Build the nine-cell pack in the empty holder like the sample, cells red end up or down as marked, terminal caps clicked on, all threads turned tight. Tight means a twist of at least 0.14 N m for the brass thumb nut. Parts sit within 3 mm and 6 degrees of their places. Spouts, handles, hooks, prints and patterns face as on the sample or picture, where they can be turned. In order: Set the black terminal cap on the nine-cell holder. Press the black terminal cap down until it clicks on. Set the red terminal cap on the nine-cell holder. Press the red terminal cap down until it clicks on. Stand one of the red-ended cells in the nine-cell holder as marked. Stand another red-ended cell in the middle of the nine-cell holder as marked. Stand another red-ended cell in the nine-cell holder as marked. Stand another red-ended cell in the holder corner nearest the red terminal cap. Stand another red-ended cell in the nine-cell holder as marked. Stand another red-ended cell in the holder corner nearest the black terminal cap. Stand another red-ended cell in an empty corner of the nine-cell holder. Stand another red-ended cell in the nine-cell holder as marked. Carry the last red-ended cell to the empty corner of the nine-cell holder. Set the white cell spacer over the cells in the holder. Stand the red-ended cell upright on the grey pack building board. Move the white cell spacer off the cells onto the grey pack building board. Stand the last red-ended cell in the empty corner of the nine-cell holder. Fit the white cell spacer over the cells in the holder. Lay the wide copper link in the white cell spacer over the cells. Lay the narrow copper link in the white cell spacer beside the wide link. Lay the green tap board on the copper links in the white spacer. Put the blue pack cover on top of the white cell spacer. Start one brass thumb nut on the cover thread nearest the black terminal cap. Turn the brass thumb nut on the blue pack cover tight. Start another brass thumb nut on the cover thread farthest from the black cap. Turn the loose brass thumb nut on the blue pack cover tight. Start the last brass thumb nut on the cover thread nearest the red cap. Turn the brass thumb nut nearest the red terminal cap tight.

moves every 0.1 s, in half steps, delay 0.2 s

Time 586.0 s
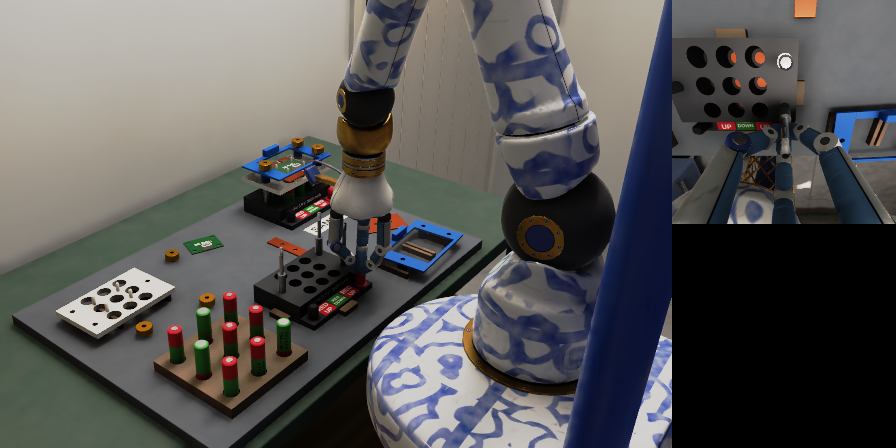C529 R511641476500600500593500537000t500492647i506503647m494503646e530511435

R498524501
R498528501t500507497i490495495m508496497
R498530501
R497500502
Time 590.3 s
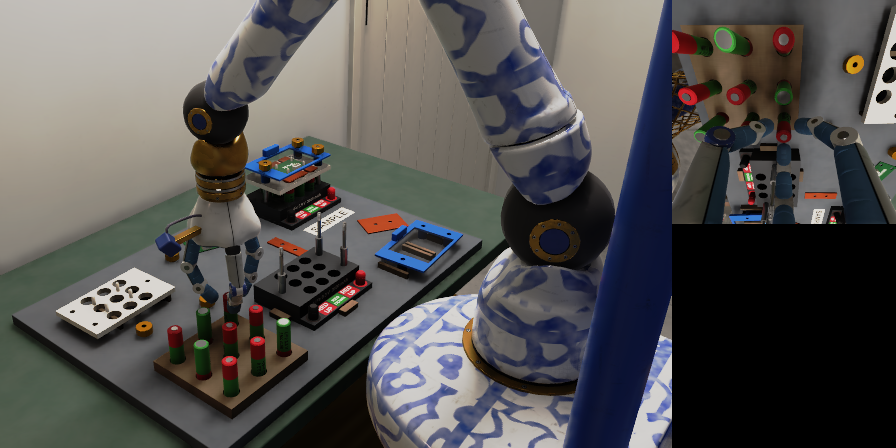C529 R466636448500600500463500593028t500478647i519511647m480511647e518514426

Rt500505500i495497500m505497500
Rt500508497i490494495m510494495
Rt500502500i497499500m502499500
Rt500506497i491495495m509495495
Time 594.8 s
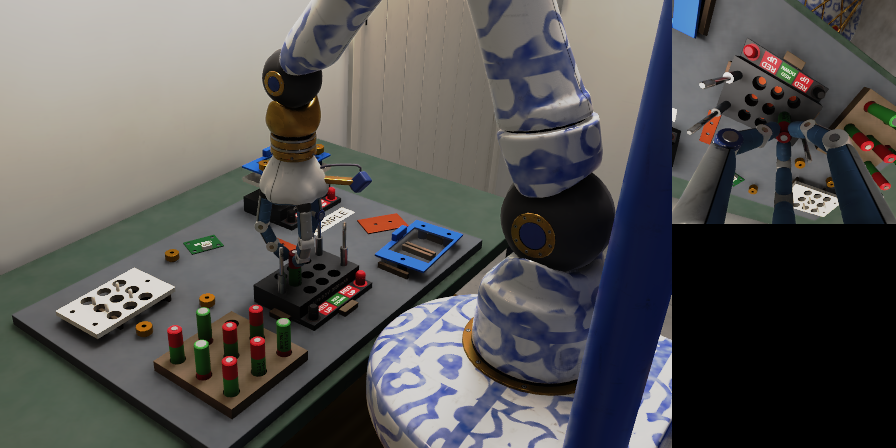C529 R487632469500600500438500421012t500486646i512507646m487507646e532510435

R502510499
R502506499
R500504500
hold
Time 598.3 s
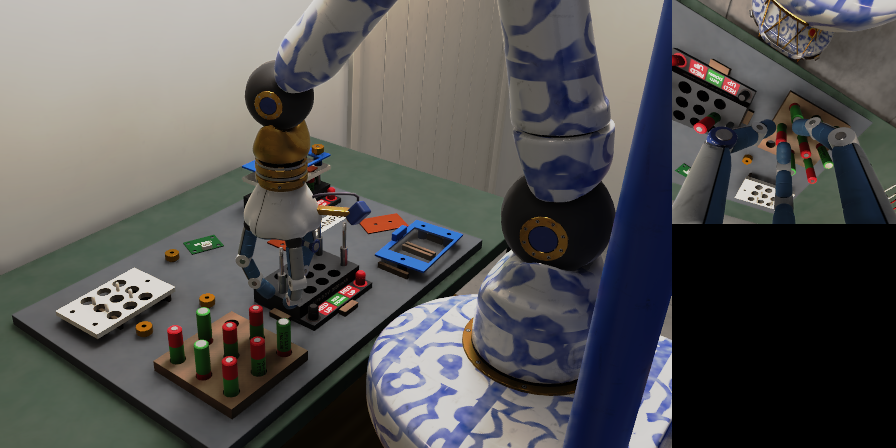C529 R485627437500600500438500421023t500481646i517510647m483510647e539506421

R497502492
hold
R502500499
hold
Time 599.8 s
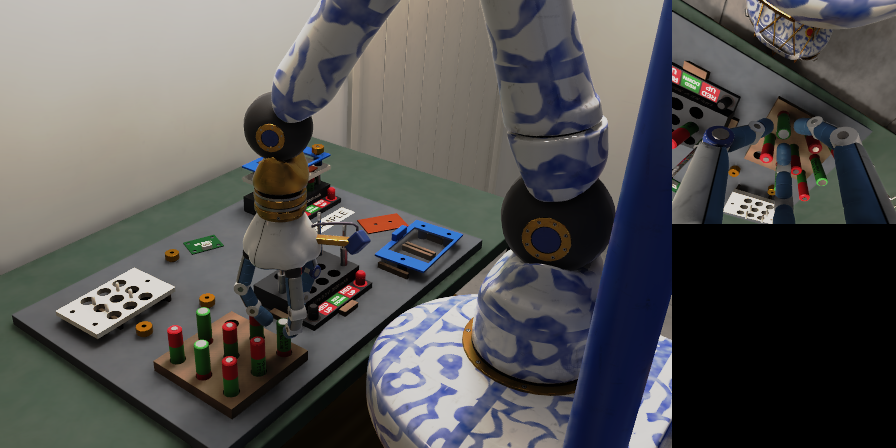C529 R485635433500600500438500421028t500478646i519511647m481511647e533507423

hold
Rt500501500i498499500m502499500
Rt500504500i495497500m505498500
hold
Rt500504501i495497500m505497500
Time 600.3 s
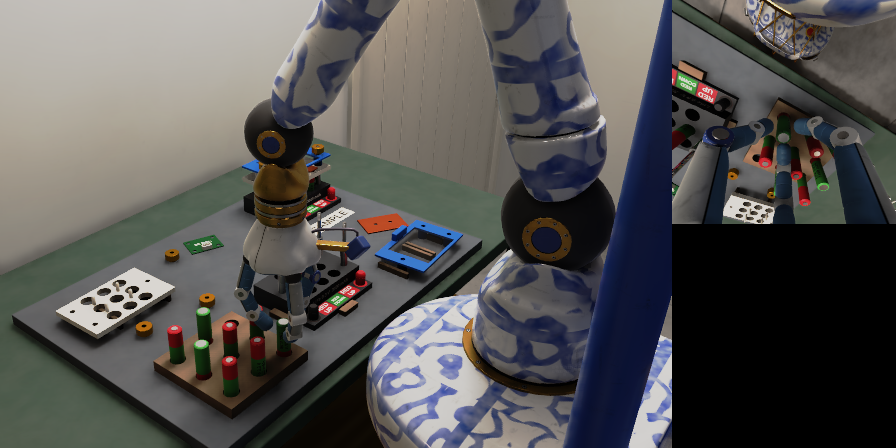C529 R485636433500600500438500422027t500478646i518511647m482510647e533508423

Rt500504501i496498500m504497500
Rt500505500
Rt500505498i494496497m506496497
Rt500511494i485491491m515492491
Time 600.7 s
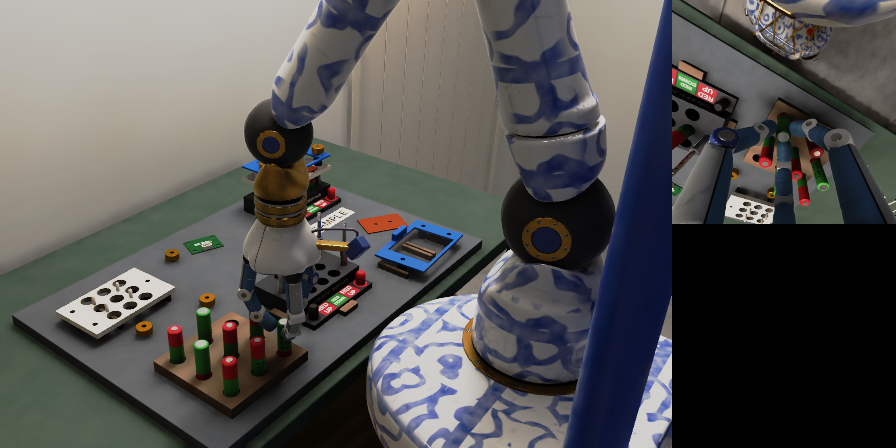C529 R485636433500600500438500422017t500482647i513508647m486508647e533508423

Rt500513492i481489487m519489487
R500494500i483491490m516491490
R500488500t500513493i482490489m517490489
R501476502t500516491i479488485m521488486
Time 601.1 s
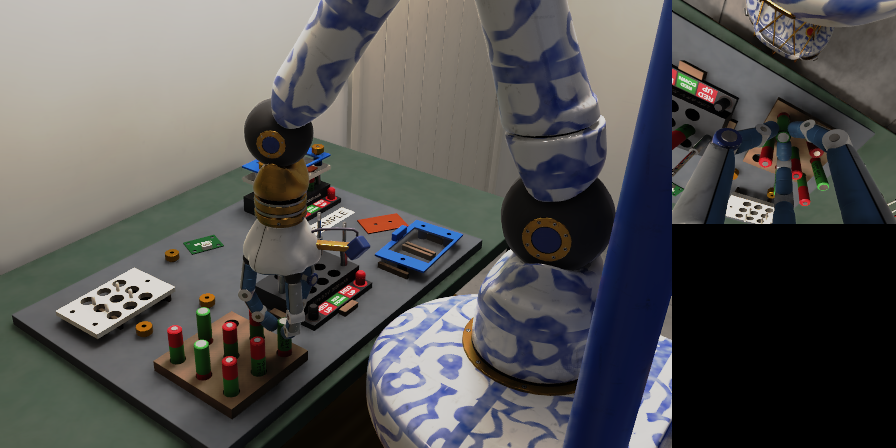C529 R485636433500600500438500422012t500485646i512507646m488507646e533508423

R501464504t500518490i476486483m523487484
R503452527m523487483
R509444554i476486483m524486483
R513446578
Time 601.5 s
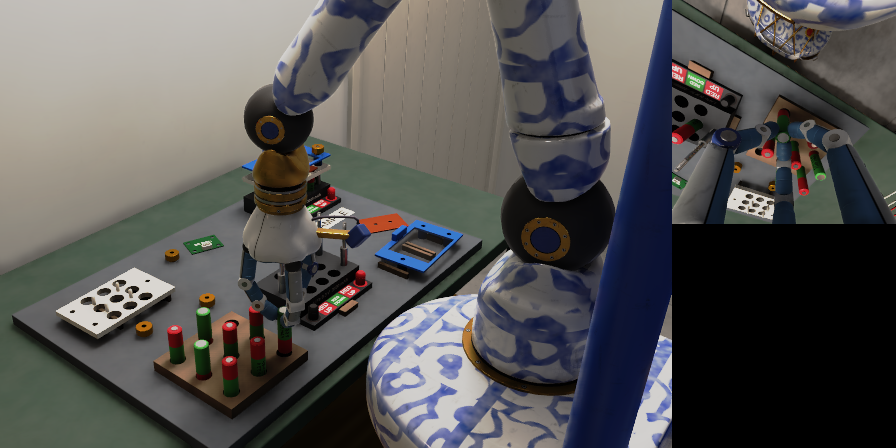C529 R485631434500600500438500421011t500485646i511507646m488507646e537506422

R514452591i476486482
R515456600
R516458602
R517468599500498500500
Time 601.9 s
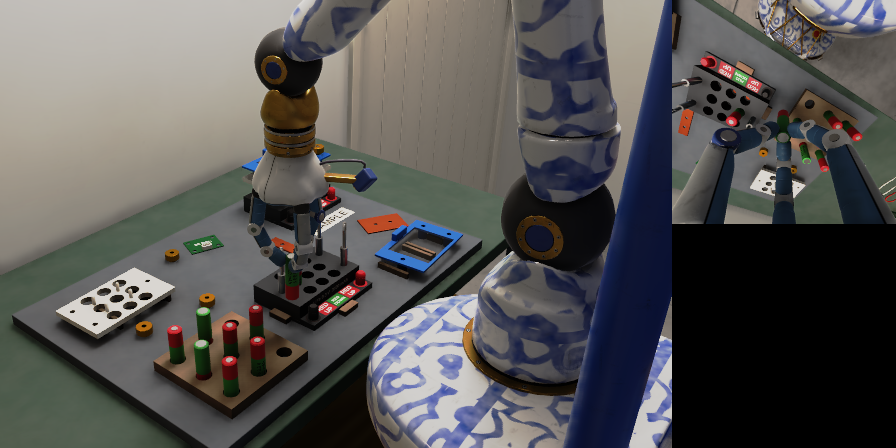C529 R488619449500600500438500422011t500485646i511506646m489506645e544505421

R515486593
R508526564502500499500
R502566525
R499566503
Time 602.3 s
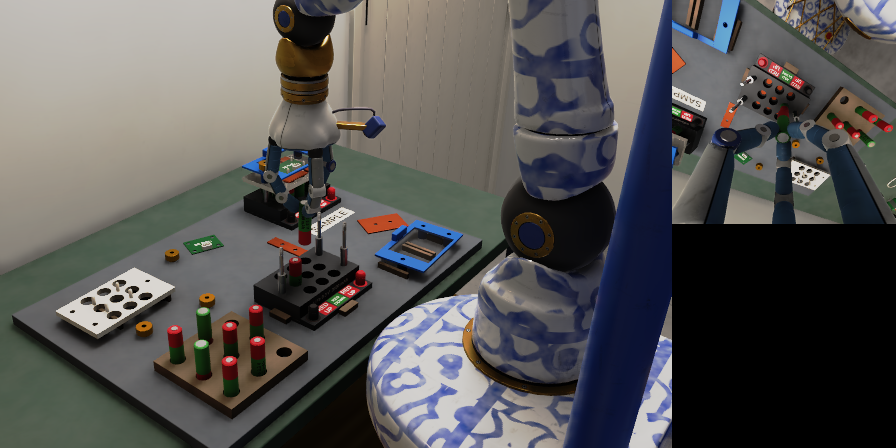C529 R491613471499600499439499421011t500485646i511506646m489506645e543505426

R501540497
R501520497
R501514497
R500508500
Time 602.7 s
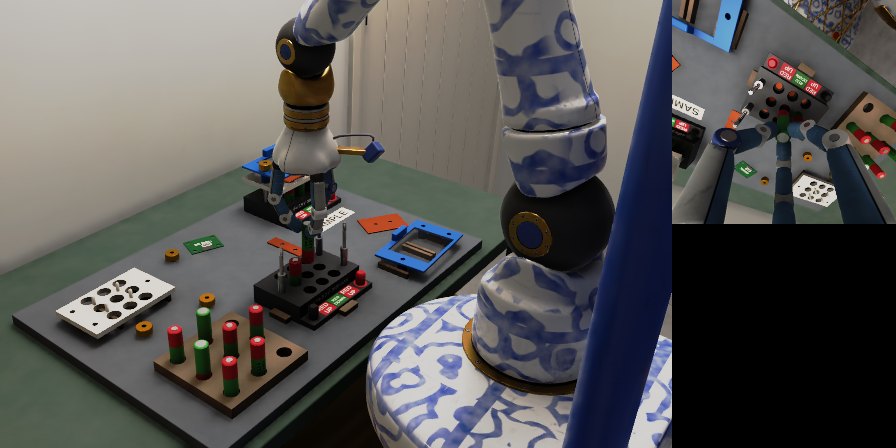C529 R492624474500600500439500421011t500485646i511506646m489506645e537508433

R500504500
hold
hold
hold
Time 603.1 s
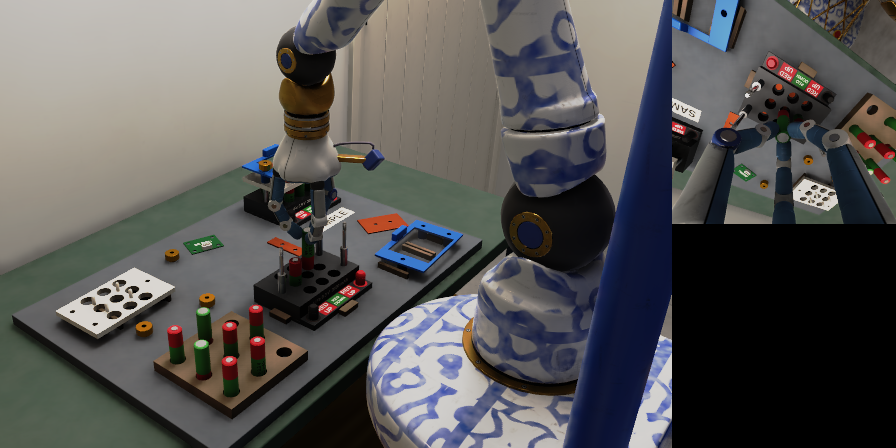C529 R492627474500600500439500421011t500485646i511506646m489506645e536508434

R500502500
R502506499
R501508497
R501510497
R501510497
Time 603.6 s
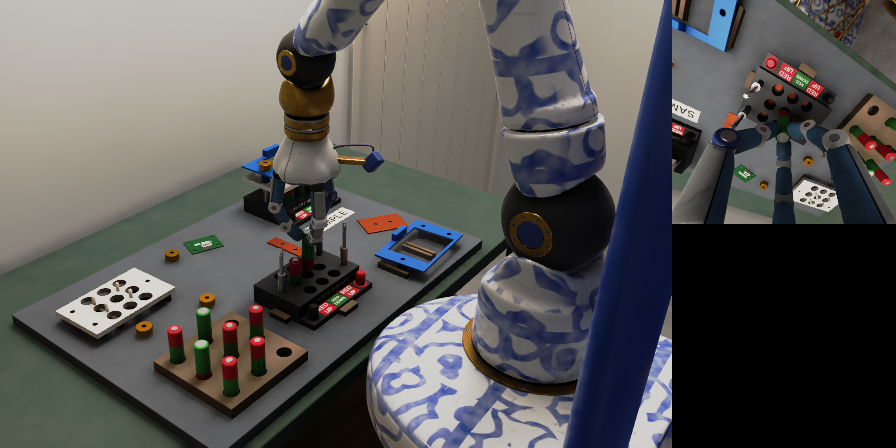C529 R492628474500600500439500421011t500485646i511506646m489506645e536509434

R500510500
R500512500
R500512500
R500510500
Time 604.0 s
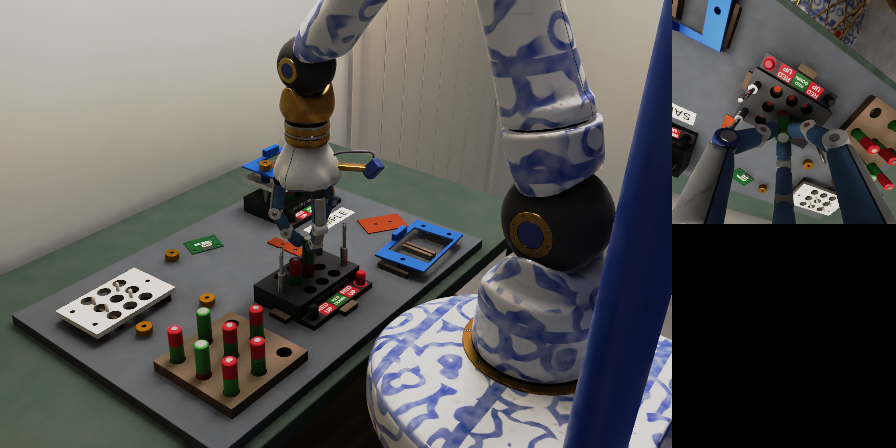C529 R492630473500600500439500421011t500485646i511506646m489506645e535509435

R502510499
R502510499
R500510500
R500512500
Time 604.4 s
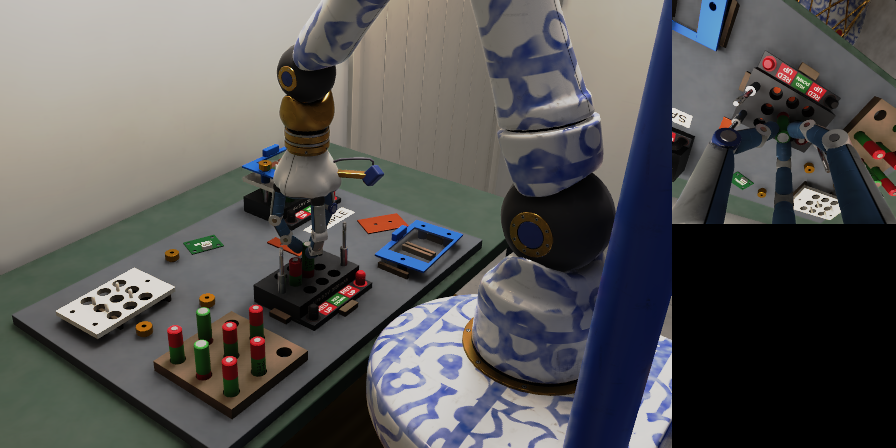C529 R492632473500600500439500421011t500485646i511506646m489506645e533510436

R500512500
R500508500
R500506500
hold
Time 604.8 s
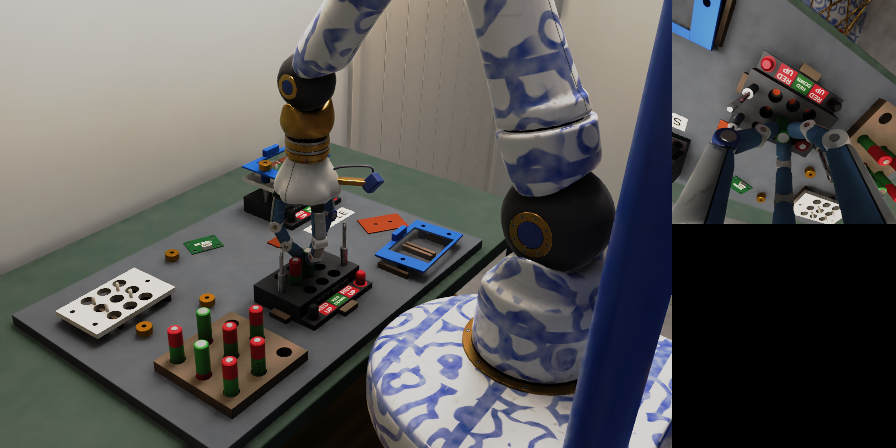C529 R492635473500600500439500421011t500485646i511506646m489506645e532511438

R500500500
Rt500519489i475486482m524486482
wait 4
Rt500515492i480488486m520489487
Rt500506498i492495496m508495496
Rt500499500i501500500m499500500
Rt500499500i501501500m499501500
Rt500498500i501501500m499501500
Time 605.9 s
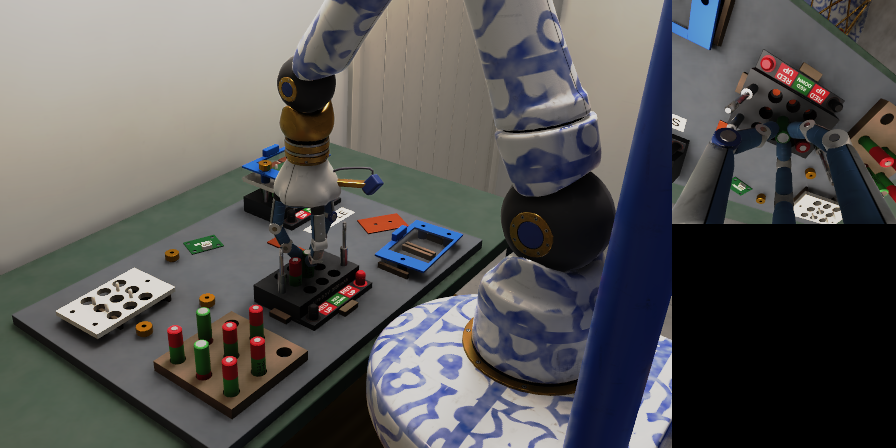C529 R492635473500600500439500421012t500484646i512507646m488507646e532511438

Ri501501500m499501500
hold
Rt500499499
R500498500
R500484500t500500499
R500464500i502501500m499501500
R495442489t500500501i503501500m498501500
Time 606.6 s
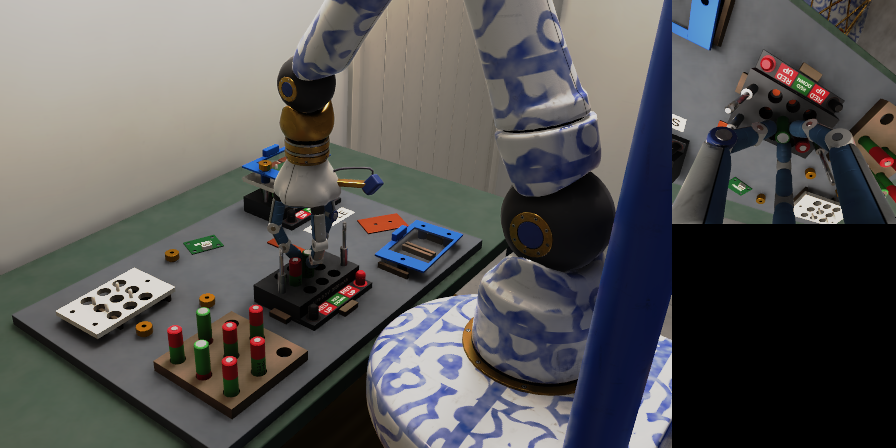C529 R492634473500600500439500421018t500482645i514508646m486508646e532511437

R488430474t500499501
R475446447i502501500m498501500
R463474421
R454494408
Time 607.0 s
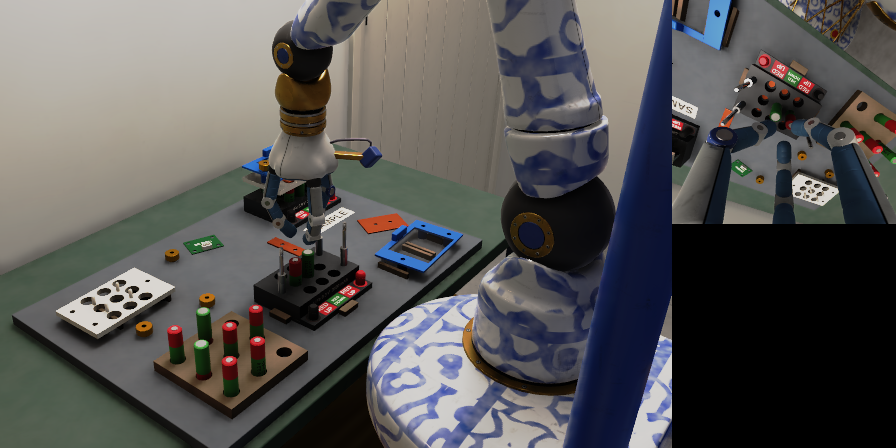C529 R490622469500600501439500421021t500481646i516509646m484509646e538507431

R455506405
R459518415
R465528428498502501500
R478528455
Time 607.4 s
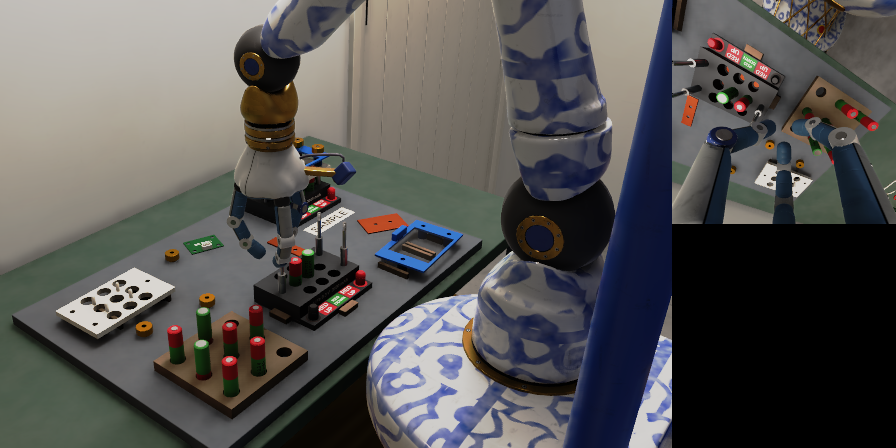C529 R479622447500600501439501421022t500481646i517510646m483510646e537506424

R490522480
R498516494
R499512498
R499508498
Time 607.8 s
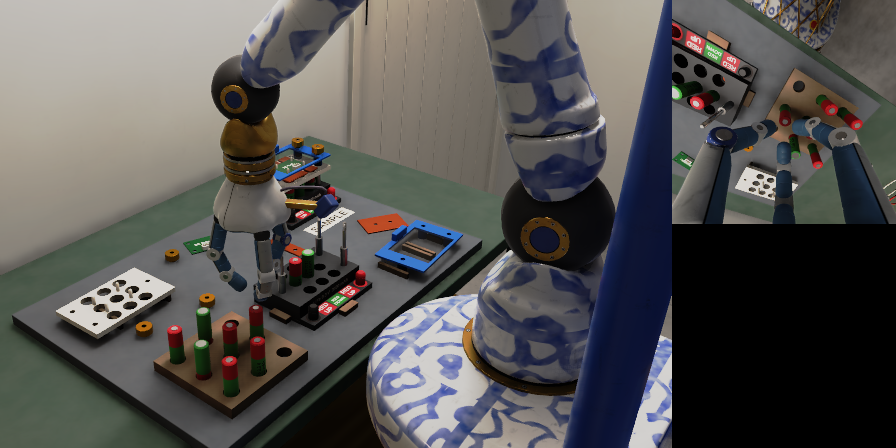C529 R476627441500600500438500422022t500481646i517510646m483510646e533508425

R500504500
hold
hold
R502516499t500497500i502502500m497501500
R502532499
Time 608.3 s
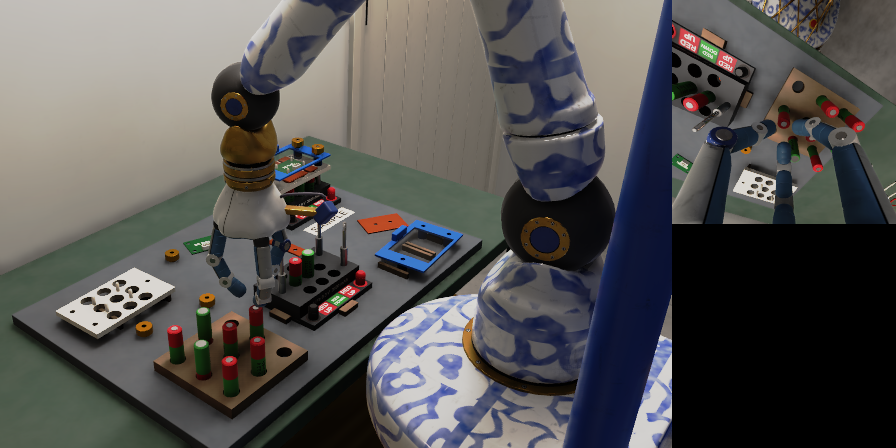C529 R476629441500600500438500422022t500481646i517510646m483510646e531508425

R503534501
R501526502
R500514500
hold
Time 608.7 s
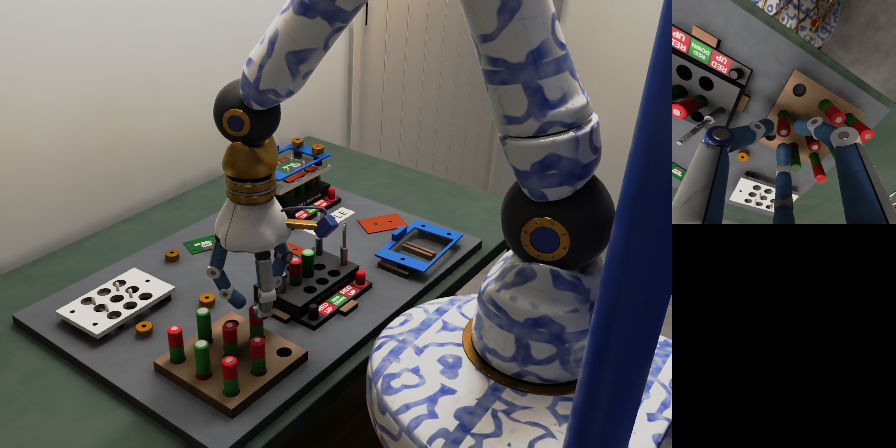C529 R476634441500600500438500422027t500478646i519511646m481510646e528510427

hold
hold
Rt500504500i497498500m504498500
Rm508496500
Ri497498500m504498500
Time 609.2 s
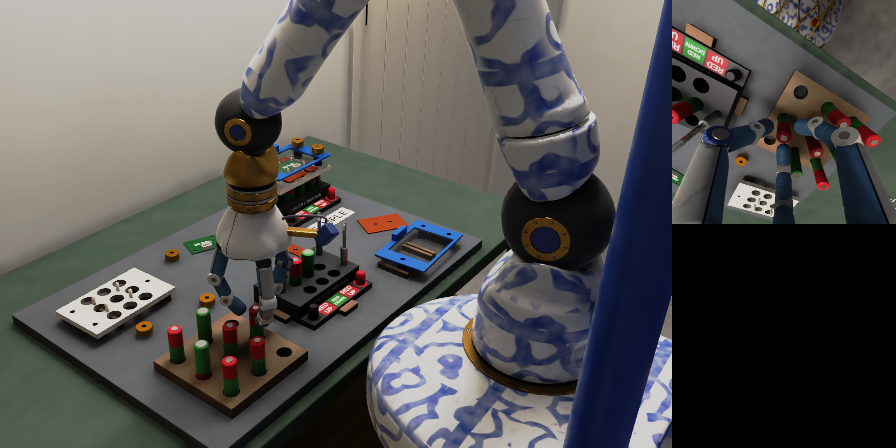C529 R476636441500600500438500422028t500478646i519511646m480511646e527510427

Rt500504500i496498500m504498500
Rt500504500i496498500m503499500
Ri496498500
Rt500504498i494496497m507496497
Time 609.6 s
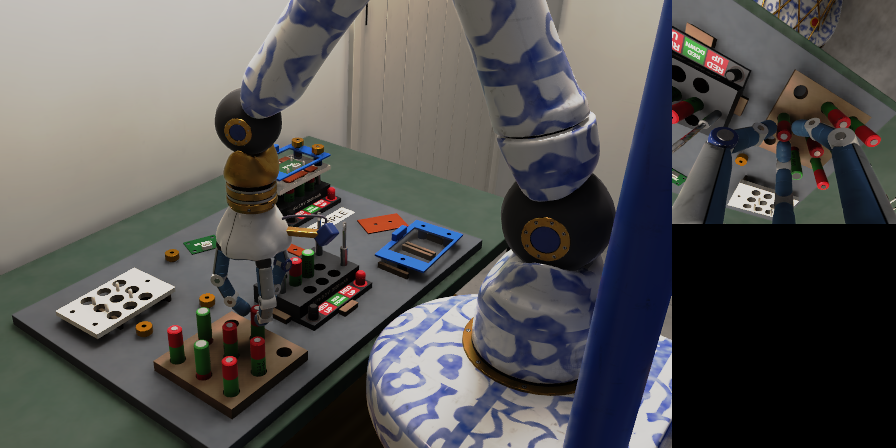C529 R476636441500600500438500422019t500482646i516509646m486508646e527510427

Rt500515492i480488487m520488487
Rt500524485i470482476m530483475
Rt500522486i472484478m527484478
R500496500t500521488i474485480m526485480
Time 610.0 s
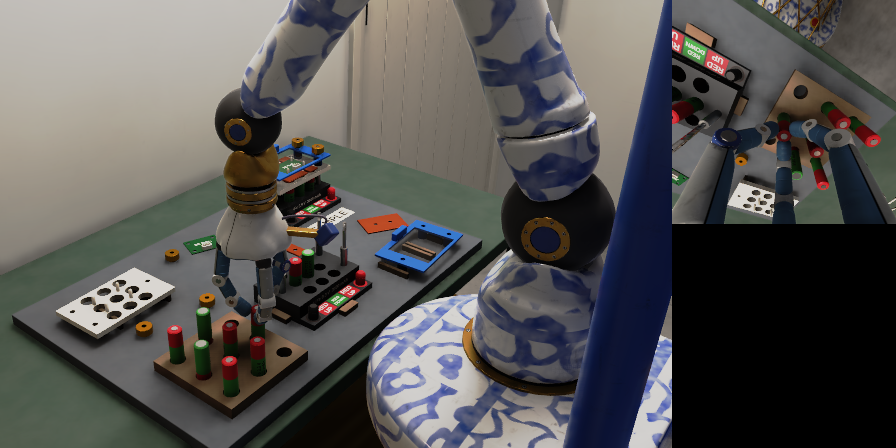C529 R476636441500600500438500422013t500485646i513508646m488507646e527510427

R500490500t500521487
R500480500t500522487i472484478m527484479
R501468502m527484478
R504446509
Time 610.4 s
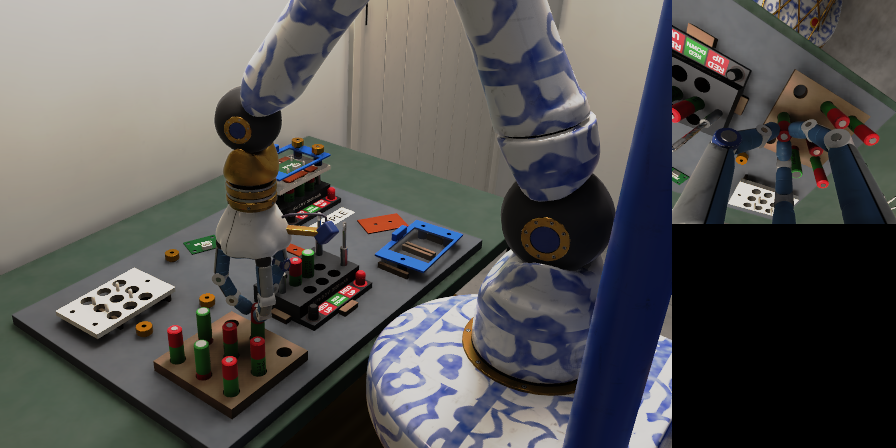C529 R476634441500600500438500422011t500486645i512507645m489506645e528509427

R509424518
R517414534
R527414552
R535424568
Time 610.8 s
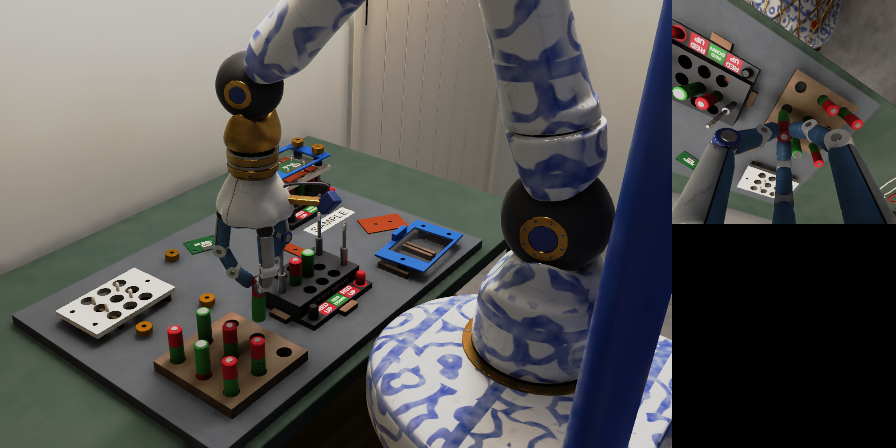C529 R477623443499600500438500422011t500486645i512507645m489506645e536507424

R541440581
R545458590501498497500
R548474595
R545506588
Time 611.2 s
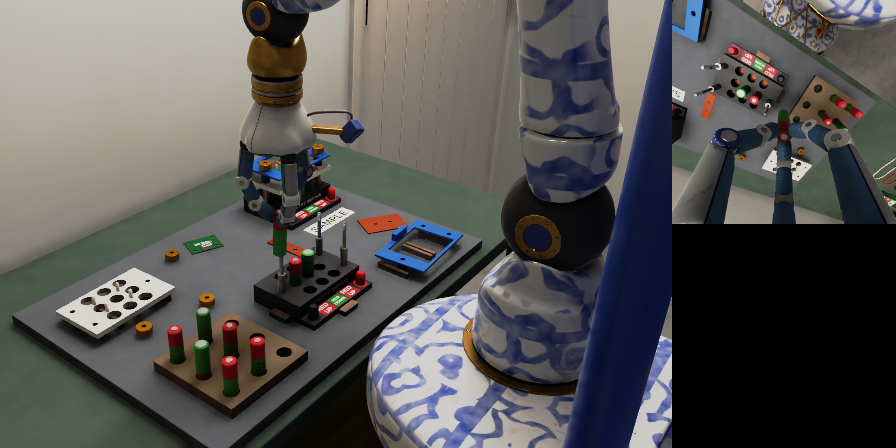C529 R484607457499600500438499422011t500486645i512507645m489506645e546504421

R539548575
R526578555
R513588527
R505578508
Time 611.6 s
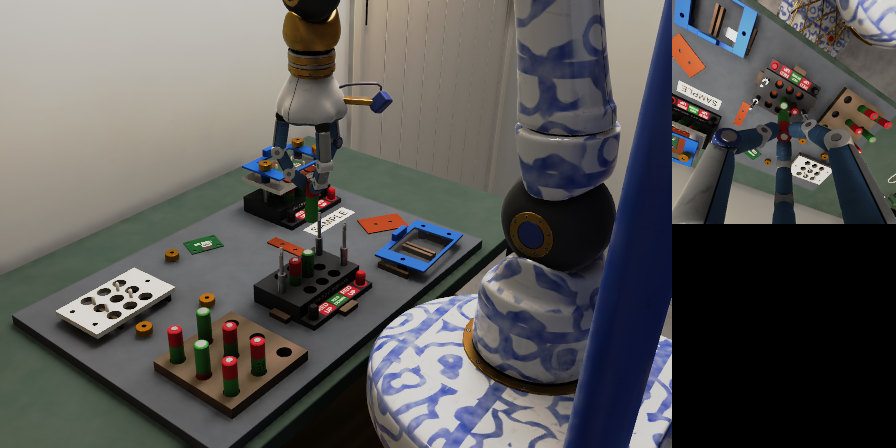C529 R494608475500600500439500421011t500486645i512507645m489506645e544505426

R500550500
R499526498
R502516499
R500510500
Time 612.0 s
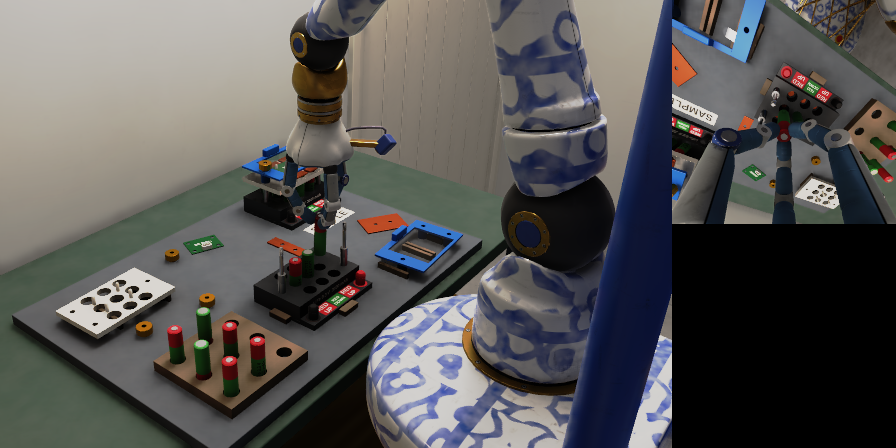C529 R496625479501600500439500421011t500486645i512507645m489506645e537508435

R500504500
R500502500
Ri472483478m527484479
hold
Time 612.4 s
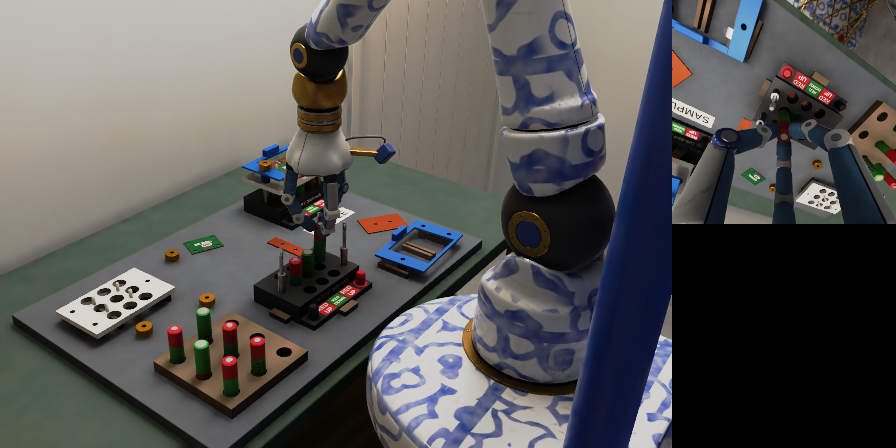C529 R496626479501600500439501421011t500486645i512507645m489506645e537509435

hold
R501502497
R501506497
R499510498
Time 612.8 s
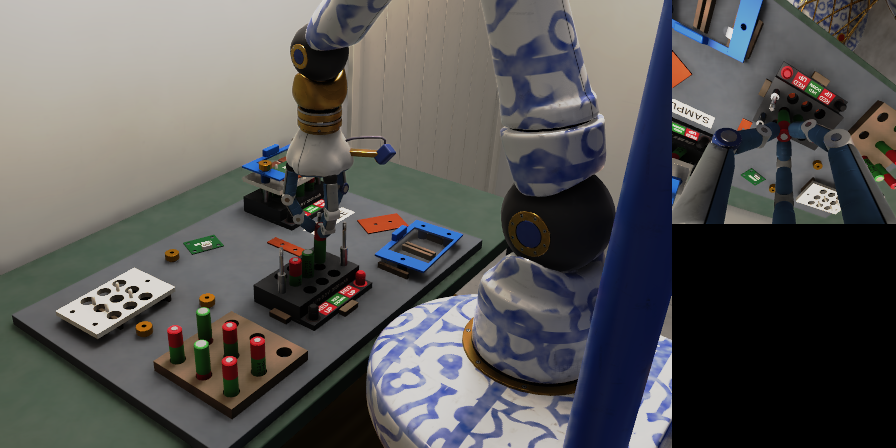C529 R496627479500600500439501421011t500486645i512507645m489506645e537509435

R499510498
R500510500
R500510500
R500512500
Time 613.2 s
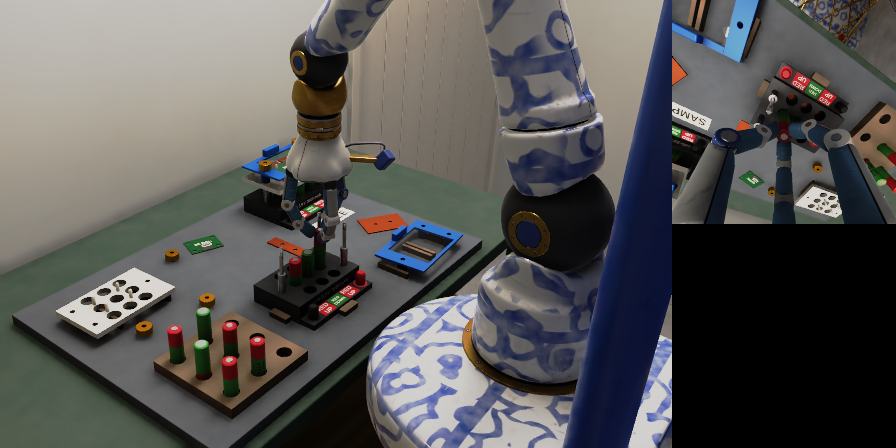C529 R496629479501600500439501421011t500486645i512507645m489506645e536509436

R500510500
R500510500
R500510500
R500512500
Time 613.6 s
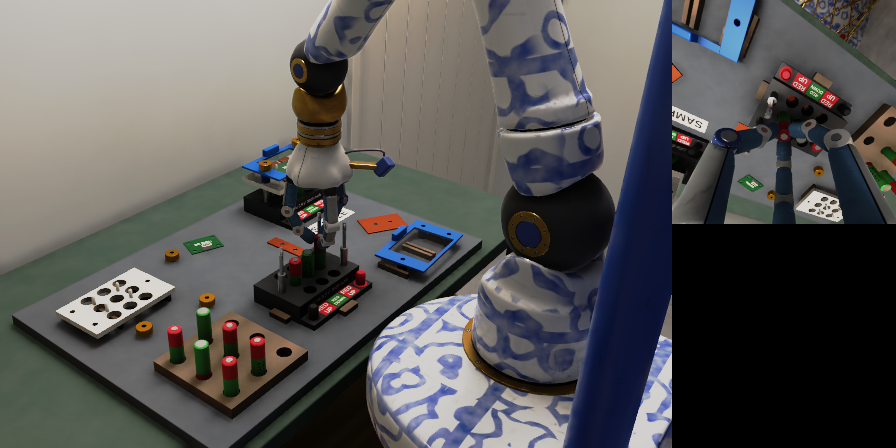C529 R496632479501600500439501421011t500486645i512507645m489506645e534510437

R500512500
R500510500
R500508500
R500506500
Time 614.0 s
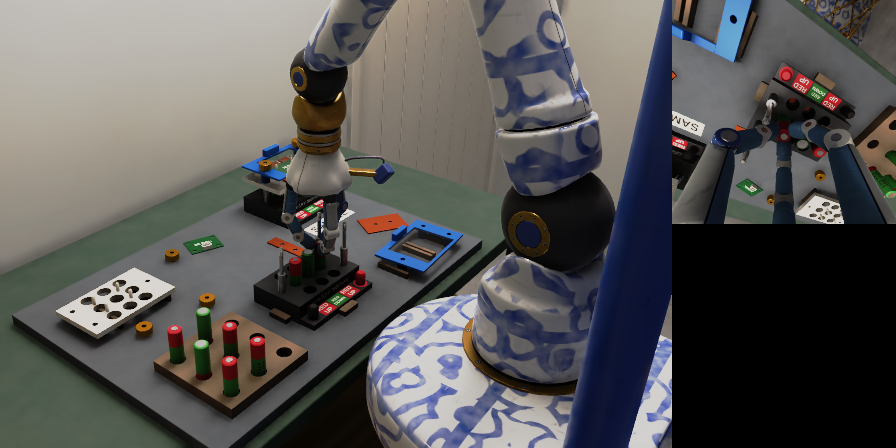C529 R496634479501600500439501421011t500486645i512507645m489506645e533511439

R500504500
hold
hold
R500502500498500501500t500516491i479487485m519488486
Rt500505498i493496497m506496497
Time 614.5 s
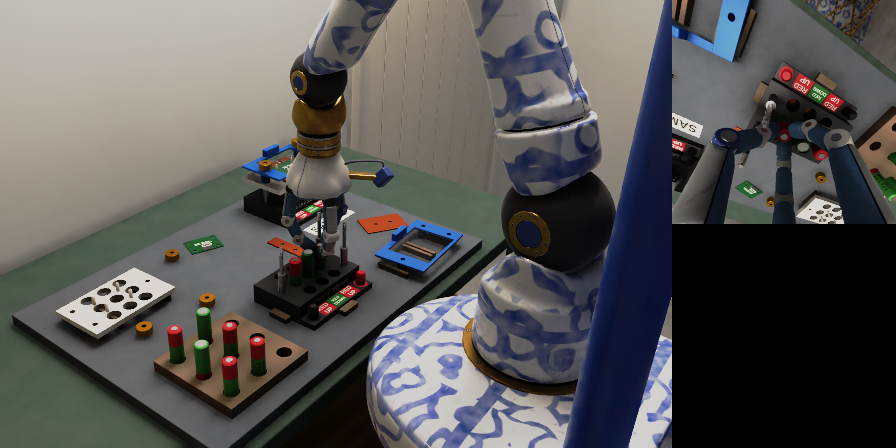C529 R496635479501600500439501421011t500486645i512507645m489506645e532511439

Rt500499500i501500500m499500500
Rt500499500i501501500m499501500
Rt500498500i501501500m499501500
hold
R502496499i501500500
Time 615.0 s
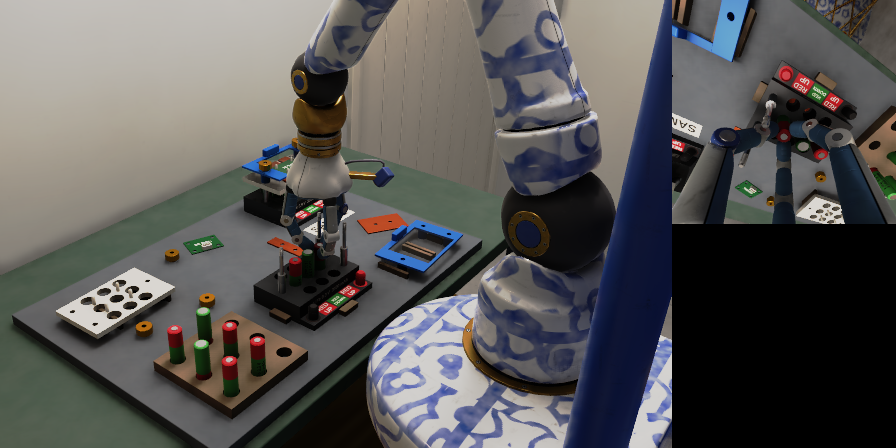C529 R496635479500600500439500421015t500484645i514508646m487507646e533511440

R502478499
R498458497
R489436483500502500500
R478428462500504500500m498501500
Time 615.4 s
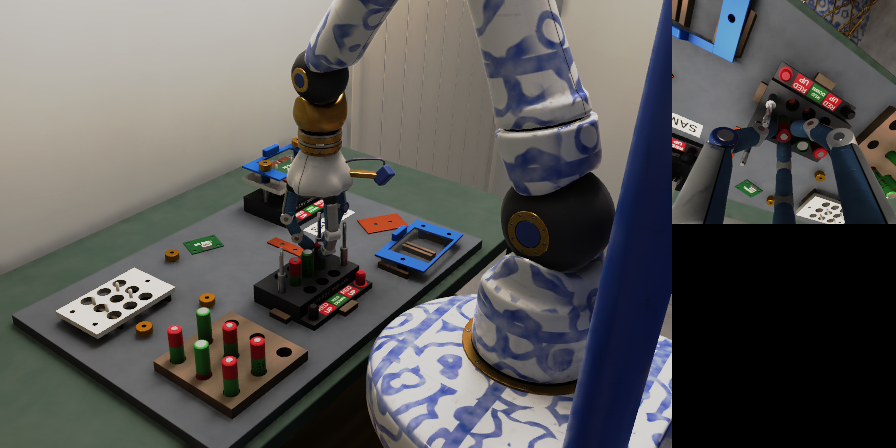C529 R496632479500600500439500421017t500483646i515509646m487508646e535510437

R461450433500508500500t500499500i501501500m497501500
R448482410500510500500t500498501i502501501m497502501
R443500401499510498500
R444504400499510498500t500498501
